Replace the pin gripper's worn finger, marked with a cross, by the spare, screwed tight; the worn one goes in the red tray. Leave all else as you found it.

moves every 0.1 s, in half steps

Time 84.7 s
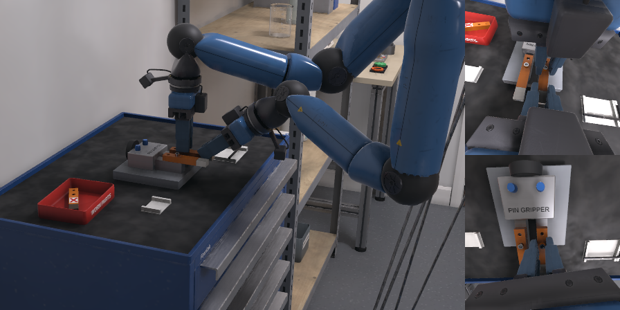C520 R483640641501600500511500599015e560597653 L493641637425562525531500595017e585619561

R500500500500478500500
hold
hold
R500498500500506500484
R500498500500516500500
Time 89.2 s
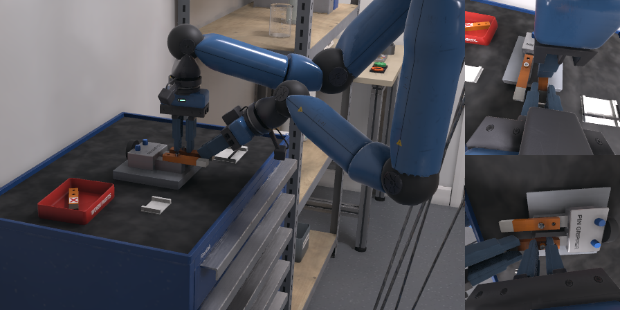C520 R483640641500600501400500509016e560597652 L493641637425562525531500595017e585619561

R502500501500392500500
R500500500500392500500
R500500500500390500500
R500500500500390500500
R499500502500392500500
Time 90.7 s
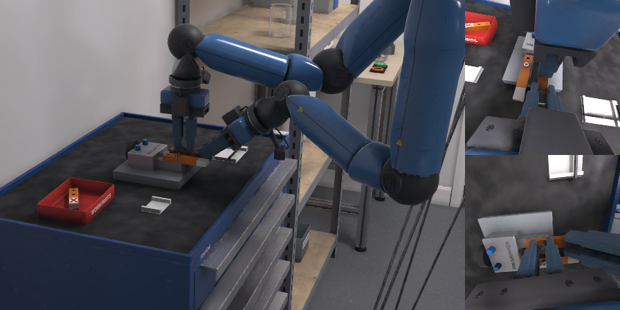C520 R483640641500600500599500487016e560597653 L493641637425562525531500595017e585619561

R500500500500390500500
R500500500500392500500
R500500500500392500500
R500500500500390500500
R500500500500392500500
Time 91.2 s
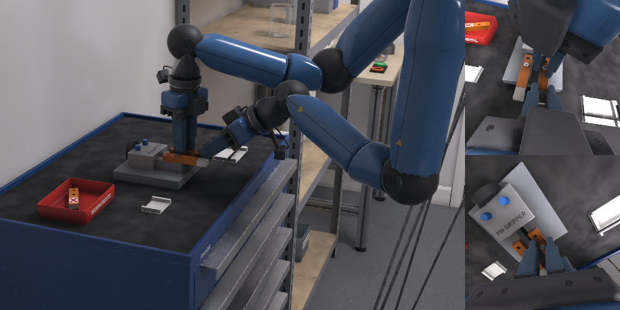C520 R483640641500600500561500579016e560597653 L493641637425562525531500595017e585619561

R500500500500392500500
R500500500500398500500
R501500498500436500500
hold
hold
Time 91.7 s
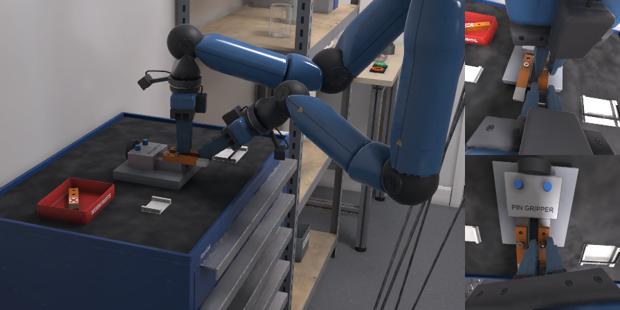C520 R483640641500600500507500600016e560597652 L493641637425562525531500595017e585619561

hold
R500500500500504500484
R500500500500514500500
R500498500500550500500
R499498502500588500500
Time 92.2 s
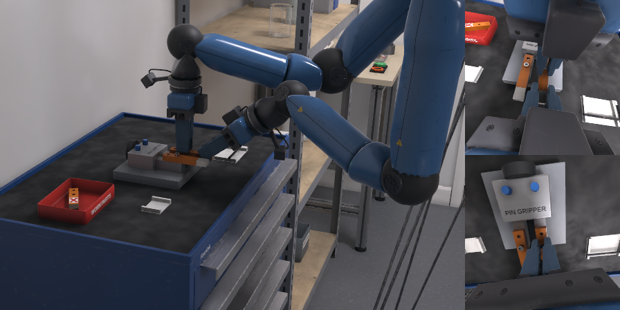C520 R483640641501600500533500594009e560597652 L493641637425562525531500595017e585619561

R500500500500604500500
R500500500500606500500
R500500500500606500500
R500500500500606500500
R502500501500606500500
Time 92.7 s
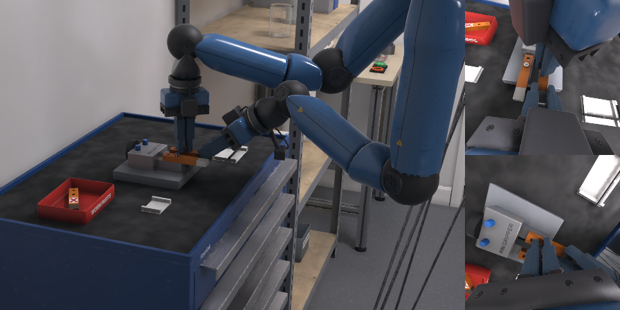C520 R483640641500600500597500522009e560597653 L493641637425562525531500595017e585619561

R502500501500606500500
R502498501500608500500
R502498501500606500500
R502500501500606500500
R502500501500606500500
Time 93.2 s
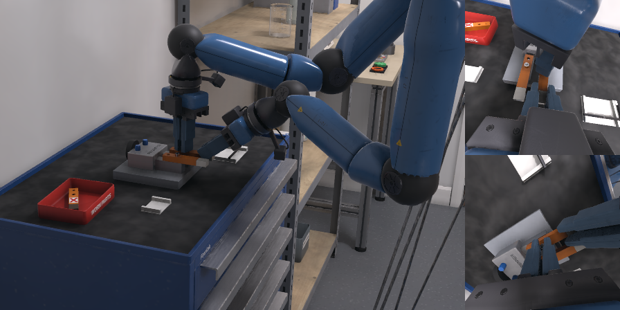C520 R483640641500600500577500437009e560597653 L493641637425562525531500595017e585619561

R502500501500606500500
R502500501500606500500
R503500499500606500500
R503500499500606500500
R503500499498606499500
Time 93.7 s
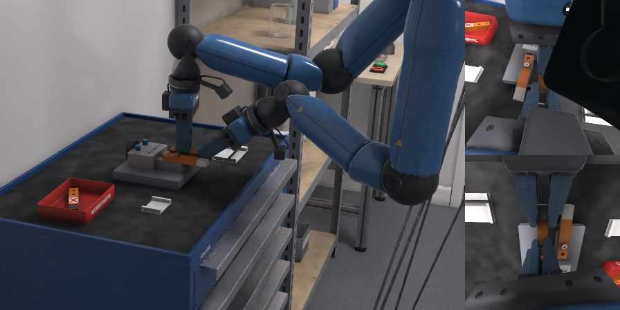C520 R483640641500600501478500403008e560597652 L493641637425562525531500595017e585619561

R503500499500608500500
R503500499500608500500
R503500499500606500500
R503500499500606500500
R502500501500598500500
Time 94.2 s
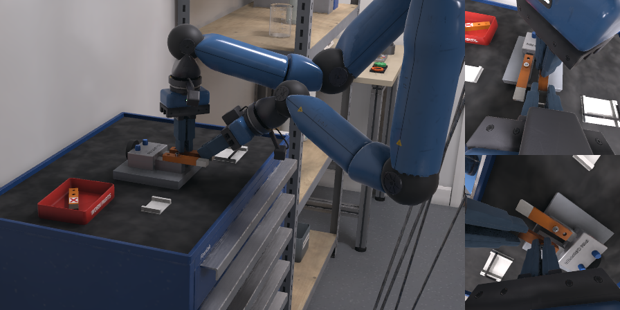C520 R483640641500600501406500467008e560597652 L493641637425562525531500595017e585619561

R502500501500562500500
R502498501500522500500
hold
hold
R502498501500500500515 L500500500500500500514
R502498501500500500506 L500500500500500500513
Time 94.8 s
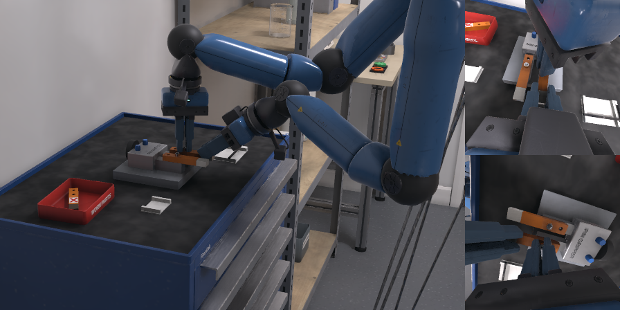C520 R483640641500600501401500484008e560597652 L493641637425562525531500595017e585619561

hold
hold
hold
hold
hold
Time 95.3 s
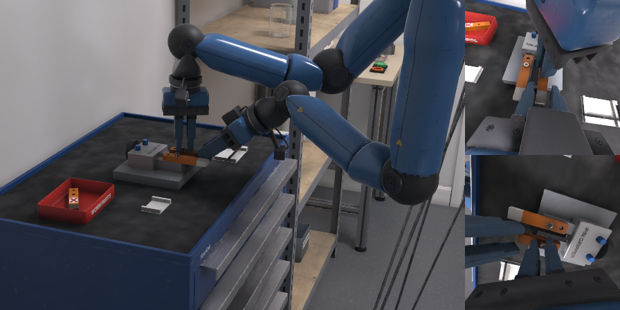C520 R483640641500600501401500484014e560597652 L493641638425562525531500595030e585619561

hold
R498490499 L509498497
R498474499 L526498491
R503468502500494500500 L536498486
R508476506501482503500 L537500484500502500500
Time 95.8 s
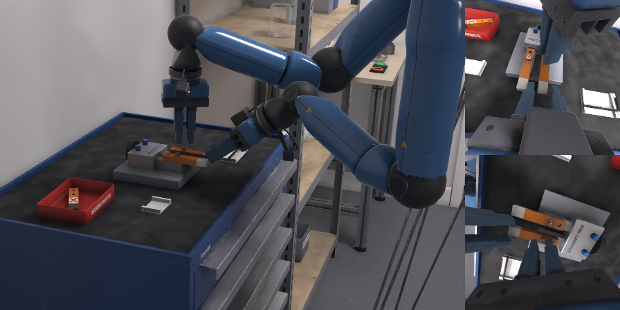C520 R483635641500600501402500481014e560596652 L499640635425562525532500595030e587619557

R515488513502458504500 L525492474500506500500
R524502521504432505500 L503482456498512499500
R530510527506414506500 L484474434499520497500
R530512530507406507500 L475466413499528497500
R531512529510406507500 L474460403500532500500
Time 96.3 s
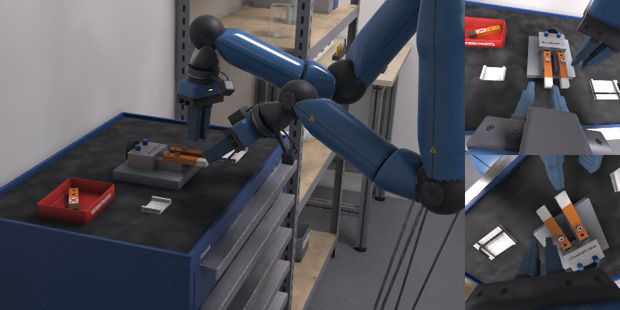C520 R490637648492600502439497420014e568603655 L497634618432563538548499588030e597618550

R533512527511408505500 L474460403500532500500
R531510529514408505500 L475460406500530500500
R532512531514406505500 L475460408501530503500
R532514531517404504500 L477464419501526503500
R532514531519402503500 L483474443499518502500
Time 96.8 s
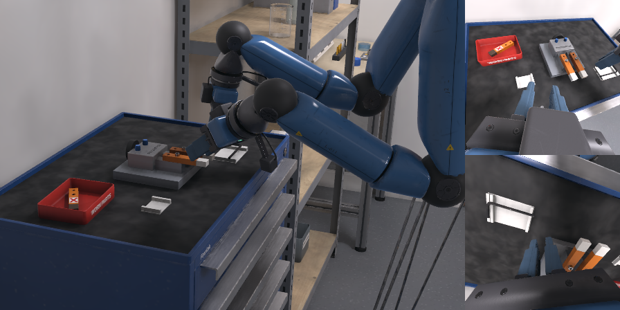C520 R499640656484599505525509403014e581611658 L491623594444562555570500572030e598619558

R533512530521404502500 L491488467499512502500
R533510530521404502500 L496496488
R533510530522408503500
R530510527521416502500
R523508520519434501500
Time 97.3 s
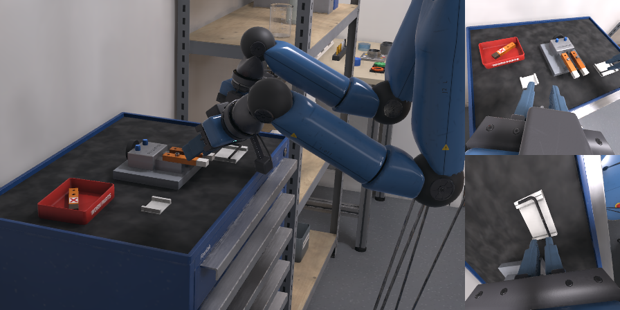C520 R507643664476597507587524457014e594616661 L490622591446562557573500569030e595619559

R514506512513460499500
R506502506506482499500
hold
R500500500
hold
hold
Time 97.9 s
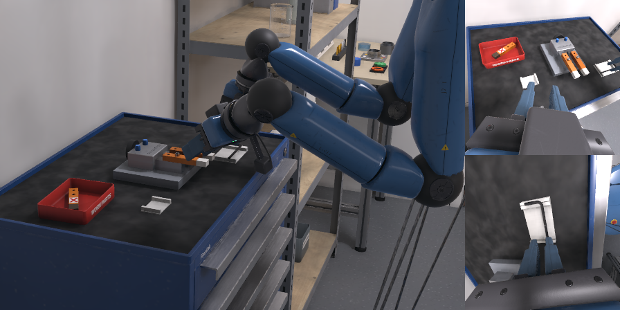C520 R508643665476597508592526470014e597617661 L490622591446562557572500569030e595619559

R500488500
R500482500
R503500502
R508526506
R510540507
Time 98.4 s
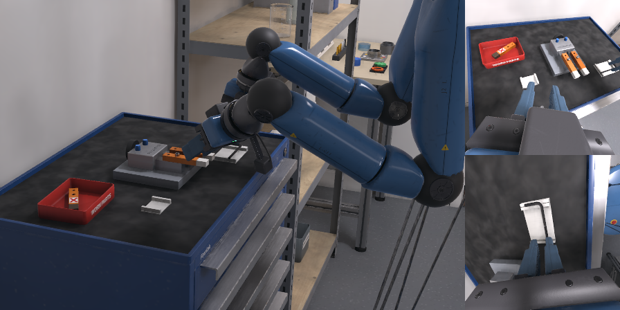C520 R509644666476597508592525470014e598617661 L490622591446562557572500569030e595619559

R506542506
R501538503
R496530502
R494516501
hold
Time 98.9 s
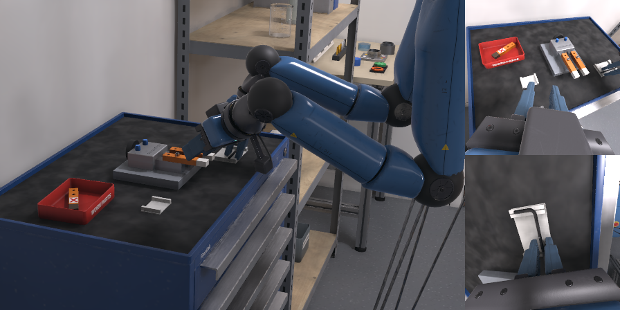C520 R509653667476597508592525470014e601617662 L490622591446562557572500569030e595619559

R500500500
hold
hold
hold
R500500500500500500486
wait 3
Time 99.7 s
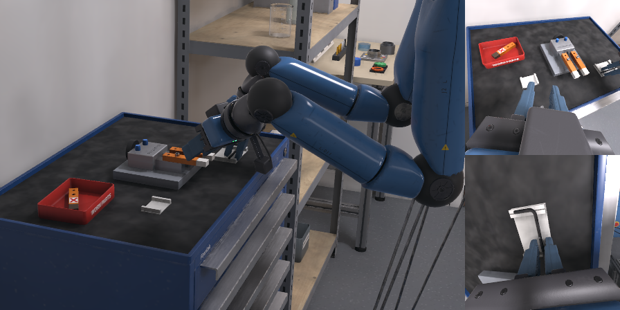C520 R509653667476597508592526470014e601617662 L490622591446562557572500569030e595619559

hold
hold
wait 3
R500498500
R500490500
R500478500
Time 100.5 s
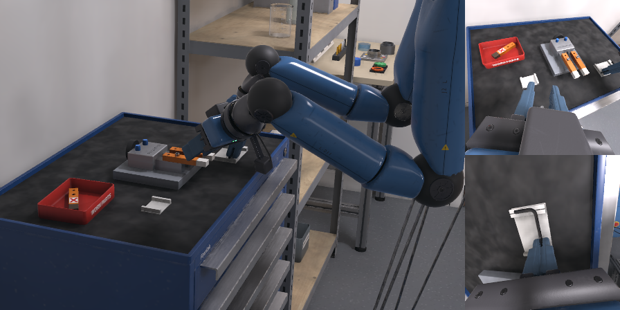C520 R509652667476597508592526470004e600617662 L490622591446562557572500569030e595619559

R497474498497502501500
R491480496492508502500
R479480488478522504500
R461470479461538505500
R446460473447548503500 L500500500
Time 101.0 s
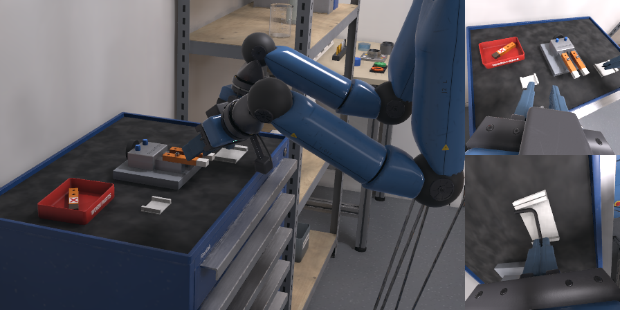C520 R506647665474596499587523456004e595616663 L490622591446562557572500569030e595619559

R441456470441554498500
R439452469437554493500
R439450469435554490500
R439448469433552481500
R439448469432550476500
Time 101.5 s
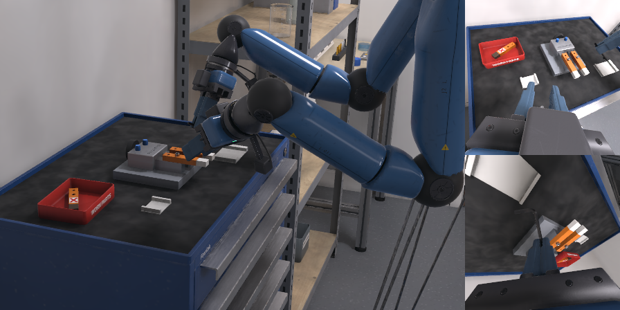C520 R488633655469584455548473416004e580610668 L490622591446562557572500569030e595619559

R439450469433546471500
R441456470433542467500
R443468471436536462500
R446486473438532460500
R456508480450524466500
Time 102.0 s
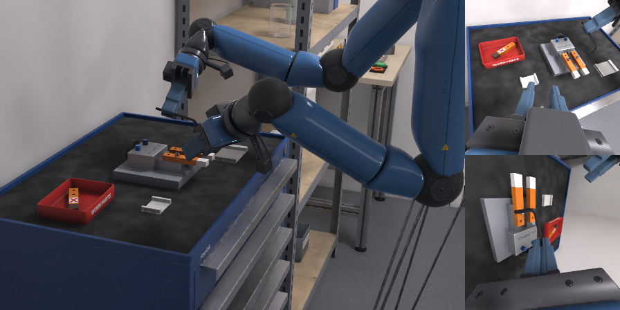C520 R472623647470556423499419441004e566601674 L490622591446562557572500569030e595619559

R471526485468514476500
R486528493485508487500
R497520498495504497500
R501512498
hold
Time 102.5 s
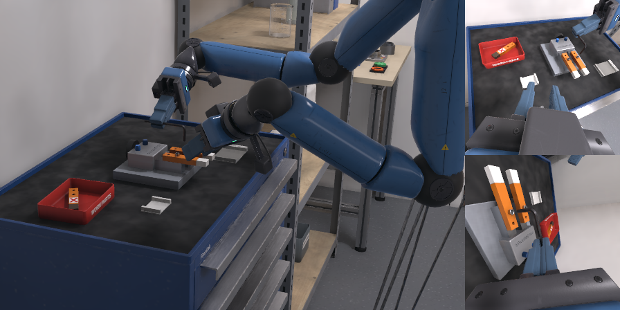C520 R467628645470547417485412455004e562598675 L490622591446562557572500569030e595619559

hold
hold
R500506500506502499500
R500514500509504497500
R500516500508504498500
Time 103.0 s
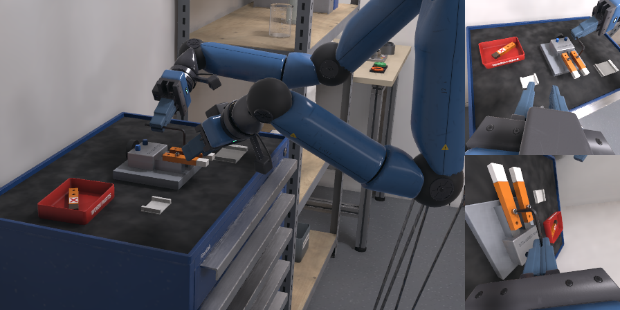C520 R467630645470551420483414452004e563599674 L490622591446562557572500569030e595619559

R501512498
R501510498
R500508500
hold
hold
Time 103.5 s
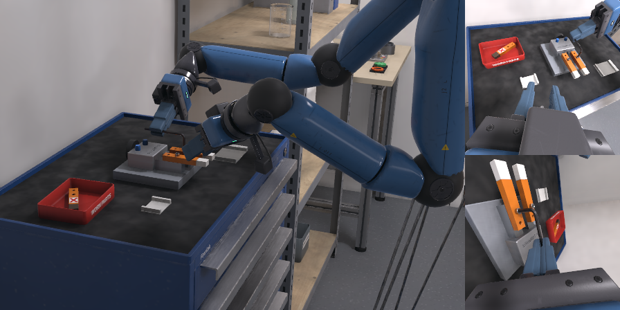C520 R467632645469551420483414452004e563599674 L490622591446562557572500569030e595619559

hold
R504500505502510501500
R505500511502520501500
R505500513500524500500
R508500513500524500500
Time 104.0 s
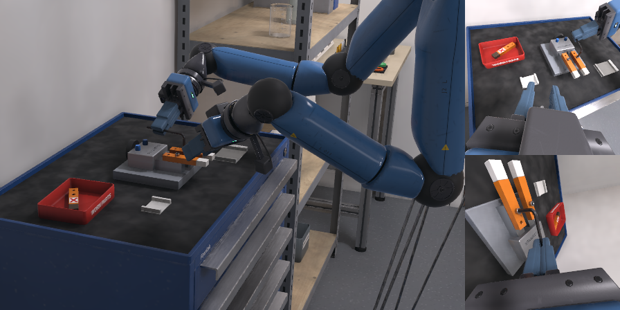C520 R468632647460552425477414454004e569604673 L490622591446562557572500569030e595619559

R507502512501524498500
R507502512501524498500
R508500513500524500500
R509500511500526500500
R511502512498526499500
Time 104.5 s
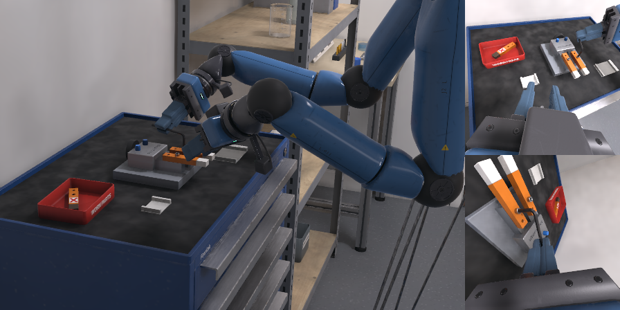C520 R469632650444552435468415459004e580610670 L490623591446562557572500569030e595619559

R511502512498524499500
R511502512499524497500
R511502512499524497500
R512500511499526497500
R514500512499526497500
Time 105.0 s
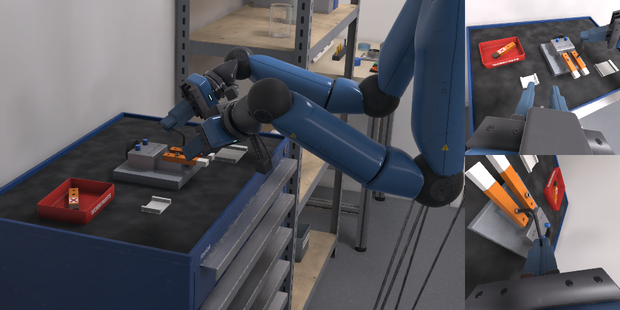C520 R471632652431552449460415467004e589614667 L490623591446562557572500569030e595619559

R515500510498526499500
R515500510498526499500
R515500510498526499500
R516500508498524499500
R512502508497516498500
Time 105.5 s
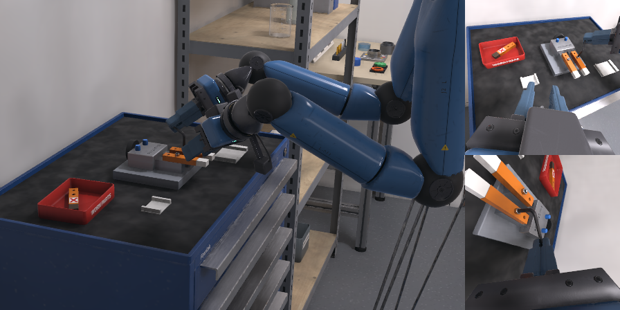C520 R474632654421551467454414477004e598617664 L490623591446562557572500569030e595619559

hold
hold
R511502505498514496500
R517500507499526497500
R519502508498530499500
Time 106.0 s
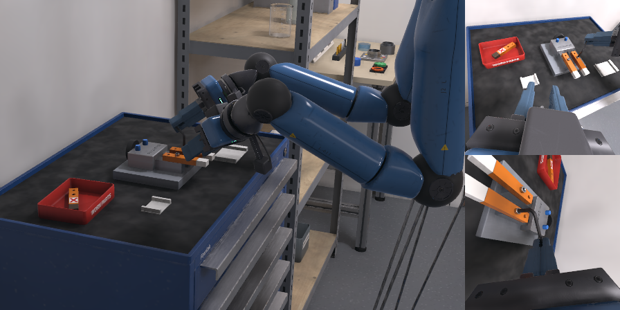C520 R476632655418552476452414482004e602618663 L490623591446562557572500569030e595619559

R519502508497528498500
R520502506497528498500
R520502506497528498500
R521502505497528498500
R522500503497528498500
